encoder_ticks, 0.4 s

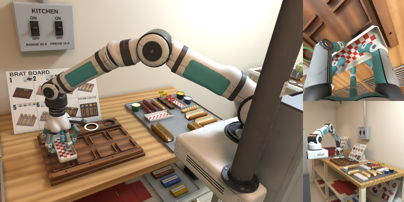R joints -46 61 63 0 56 -44, 537 490 76, 0 -1 -100, 0 100 -1, 67, tips 0 -44 147, 29 -9 144, 24 32 147, -25 32 146, -29 -9 144. Torso joints 762. Base. Camera -286 631 688, 74 -51 -44, -53 -84 9
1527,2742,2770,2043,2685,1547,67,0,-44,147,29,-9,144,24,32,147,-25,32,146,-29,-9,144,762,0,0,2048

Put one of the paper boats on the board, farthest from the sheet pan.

1516,2782,2714,2045,2699,1558,52,0,-33,145,28,-9,144,22,23,145,-22,23,144,-28,-9,144,762,0,0,2048
